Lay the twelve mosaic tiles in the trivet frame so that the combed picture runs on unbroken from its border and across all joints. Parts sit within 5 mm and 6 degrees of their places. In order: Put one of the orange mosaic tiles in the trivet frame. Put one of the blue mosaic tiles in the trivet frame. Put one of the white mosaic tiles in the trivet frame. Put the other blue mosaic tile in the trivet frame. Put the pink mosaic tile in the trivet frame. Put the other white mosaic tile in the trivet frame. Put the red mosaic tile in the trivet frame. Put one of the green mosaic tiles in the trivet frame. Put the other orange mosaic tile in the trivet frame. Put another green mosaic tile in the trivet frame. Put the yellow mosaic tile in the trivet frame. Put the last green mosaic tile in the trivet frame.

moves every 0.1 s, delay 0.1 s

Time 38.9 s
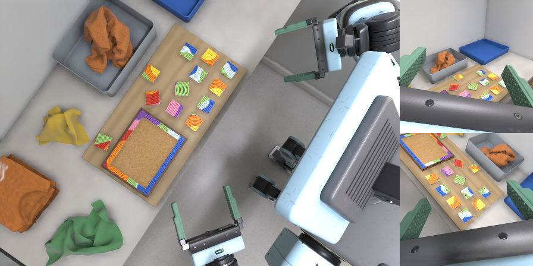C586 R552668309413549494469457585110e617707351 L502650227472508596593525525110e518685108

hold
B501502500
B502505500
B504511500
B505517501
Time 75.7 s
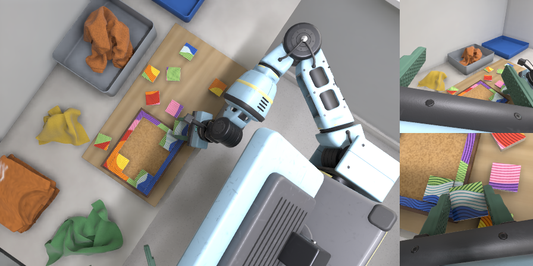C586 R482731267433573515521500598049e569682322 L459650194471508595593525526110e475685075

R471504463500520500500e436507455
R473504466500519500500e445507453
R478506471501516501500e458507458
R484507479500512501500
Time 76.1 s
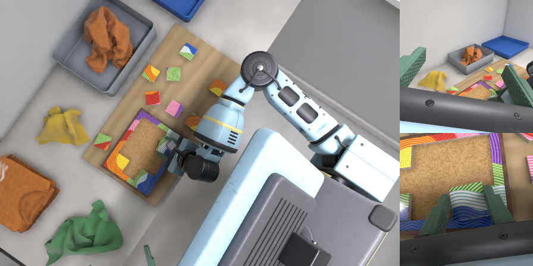C586 R469733252440573533548500588049e541684304 L459650194471508595593525526110e475685075

R490506487500509500500
R496504494
hold
hold
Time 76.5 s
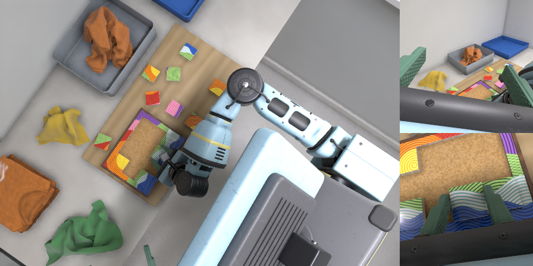C586 R466735247444573539558500582049e533687293 L459650194471508595593525526110e475685075

hold
R498503501500499500500
R497505501
R498507501500499500500
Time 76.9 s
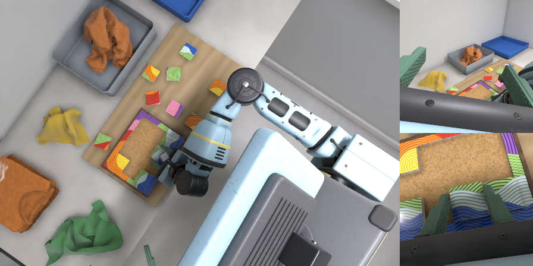C586 R465736247444573539557500582049e533687294 L459650194471508595593525526110e475685075

R500507500
R502505500
R502501500
hold
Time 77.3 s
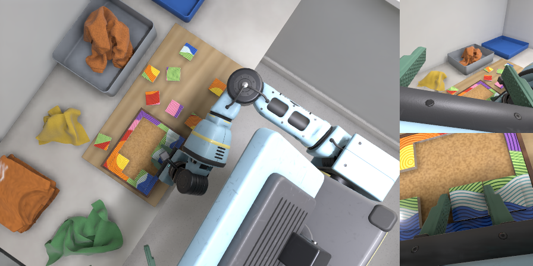C586 R465738247444573539556500583049e533689294 L459650194471508595593525526110e475685075

hold
R500500500
hold
R500500500500500500511
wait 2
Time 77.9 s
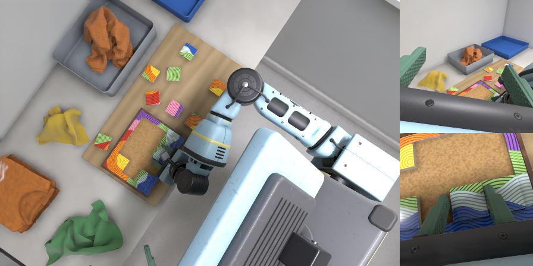C586 R465738247444573538556500583059e533689294 L459650194471508595593525526110e475685075

hold
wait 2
R500493500
R500487501
R502486506501500501500
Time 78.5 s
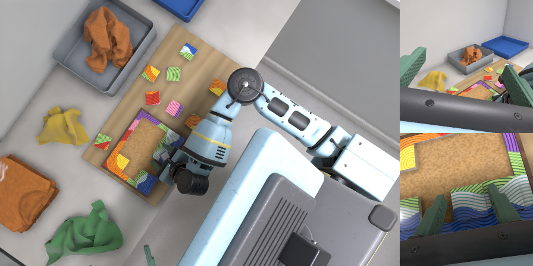C586 R465736247443573538556500583060e533688294 L459650194471508595593525526110e475685075

R504489513
R506491523500499501500
R508494531500499501500
R511497539501499501500e527494528
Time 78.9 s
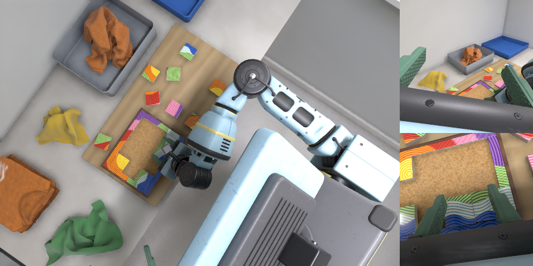C586 R468732255442572539555500583060e537685299 L459650194471507595593525526110e475685075

R512500544501499501500e533494531
R513502546e537497531
R513505546501500501500e537502527
R511506541e534501523
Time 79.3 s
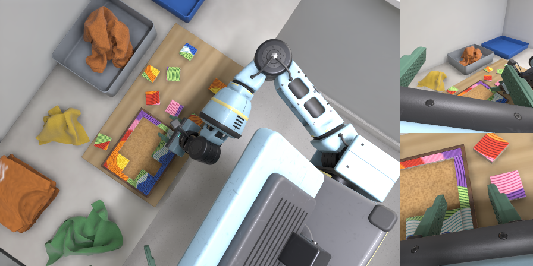C586 R473732273441571539555500584060e551684311 L459650194471507595593525526110e475685075

R510508535500499501500e531502518
R507509526500499501500
R505508517
R503506508
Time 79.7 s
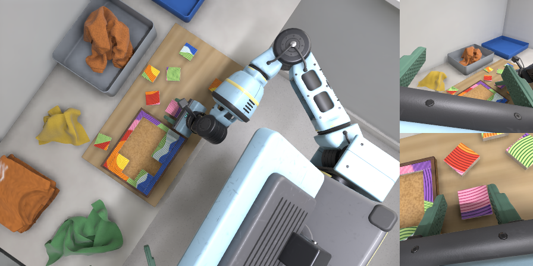C586 R477735287439569539554500584060e564685319 L459650194471507595593525526110e475685075

hold
hold
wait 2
R498506500
R497512500500499500500
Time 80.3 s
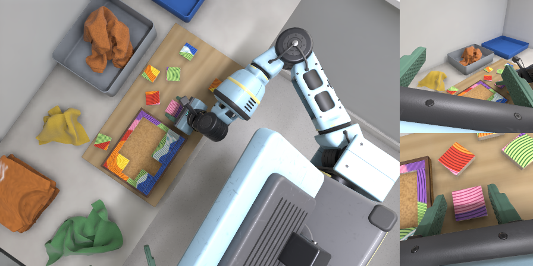C586 R477736288439569539554500584060e566686320 L459650194471508595593525526110e475685075

R498512500
R500509500
R500505500
hold
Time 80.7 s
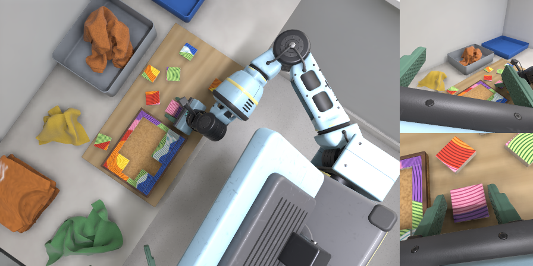C586 R477741288439569538553500585060e565688320 L459650194471508595593525526110e475685075

hold
hold
R500500500500500500485
hold
hold
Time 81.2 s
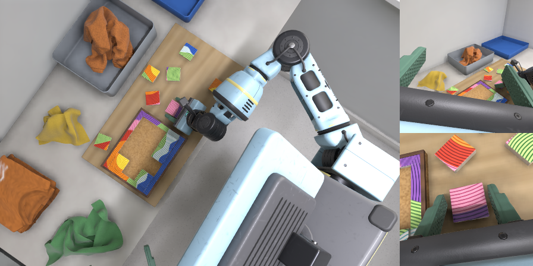C586 R476741289439569538553500585053e565689320 L459650194471508595593525526110e475685075

hold
R500496500500499500500
R500489500500497500495
R499485499500492501500e507488503
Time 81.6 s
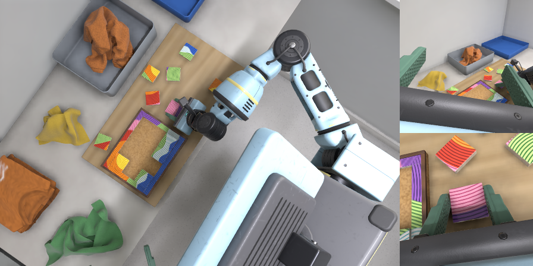C586 R476740289439569538552500585049e565688320 L459650194471508595593525526110e475685075

R497485498500487500500
R495488497500484500500
R492490494500482500500
R490492492500480500500
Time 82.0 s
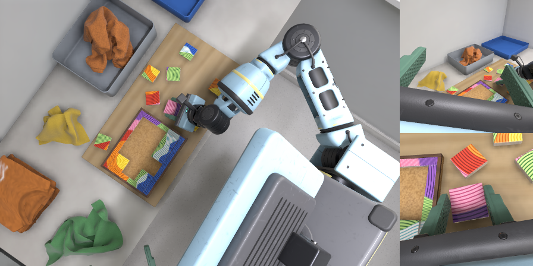C586 R475734287432569525535500594049e570684322 L459650194471508595593525526110e475685075

R488493491499480500500
R488494491499481500500e505491502
R487495491500480501500e501489500
R487497491500480500500
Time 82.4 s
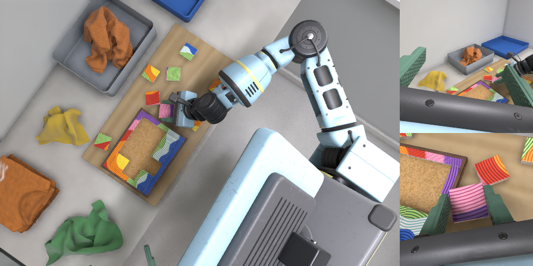C586 R470731283428569504506500600049e573681323 L459650194471508595593525526110e475685075

R488498490500480500500
R488499490500481500500
R488500491500481500500
R488500491500481500500
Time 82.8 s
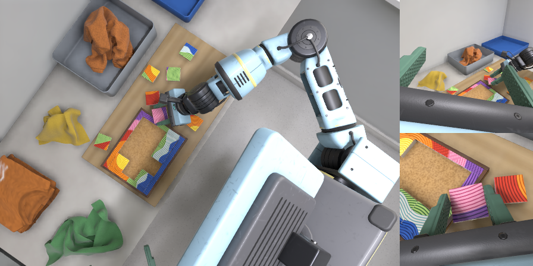C586 R464731279430569484477500597049e571677322 L459650194471508595593525526110e475685075

R488500491500480500500
R487500491500480500500
R487501491500480500500
R488503491500480501500
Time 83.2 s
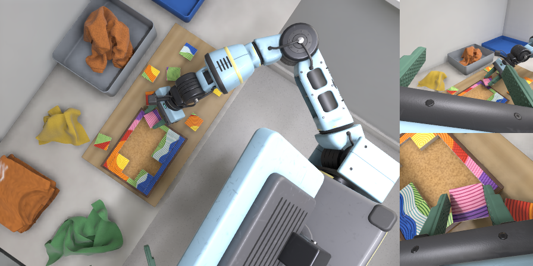C586 R459731276438570464450500587049e566678320 L459650194471508595593525526110e475685075

R489503490500480501500
R489504491500481500500
R490505492500482500500
R492506494500484500500
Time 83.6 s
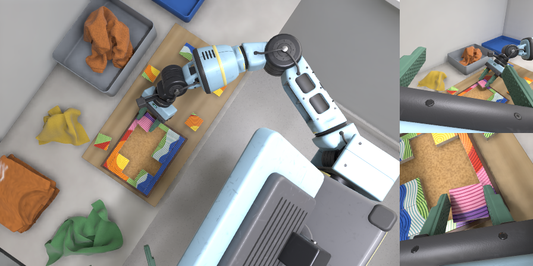C586 R454732272450569448428500569049e558687316 L459650194471508595593525526110e475685075

R495507496500488500500
R497506497500493500500
hold
hold
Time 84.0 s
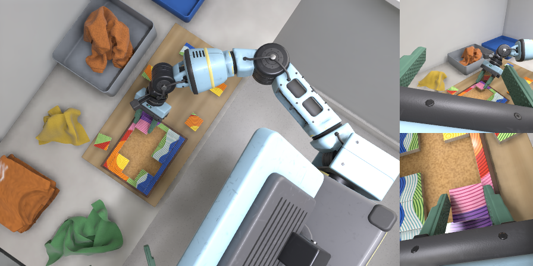C586 R452735270459569440418500557049e552692311 L459650194471508595593525526110e475685075

hold
R499502499500499500500
R499505497500498500500
R499508497
R500509499
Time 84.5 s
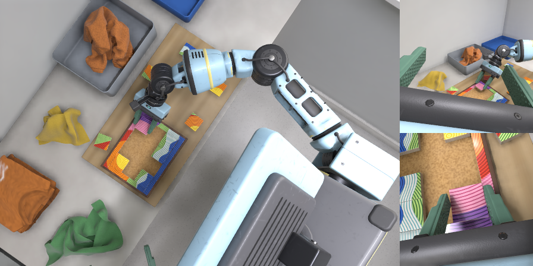C586 R452736269460569440417500556049e551693311 L459650194471508595593525526110e475685075

R500507501
R500504502
hold
hold
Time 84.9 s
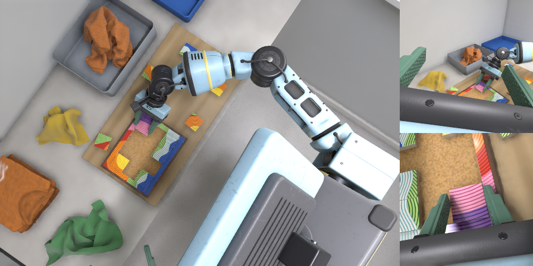C586 R451739269460569440417500556049e550695310 L459650194471508595593525526110e475685075

hold
R500500502501500500511
hold
R500500501
hold
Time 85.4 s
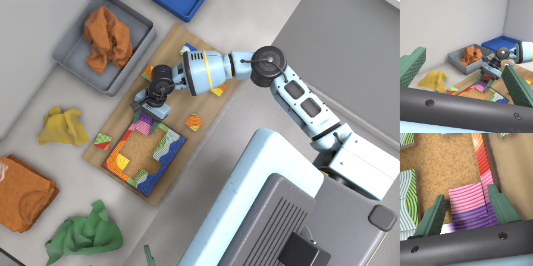C586 R451739270460569440417500556060e550694310 L459650194471508595593525526110e475685075

hold
hold
hold
R500493500
R500487501
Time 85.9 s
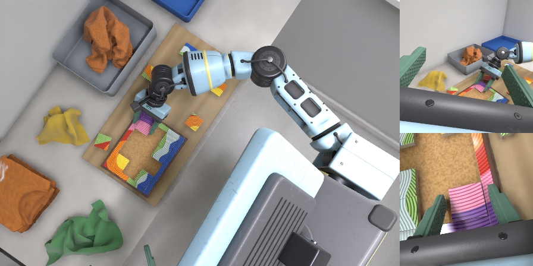C586 R451739270460569440417500556060e550694310 L459650194471508595593525526110e475685075

R503485506501500499500
R507489512502500499500
R512491522502500499500
R517493531502500499500
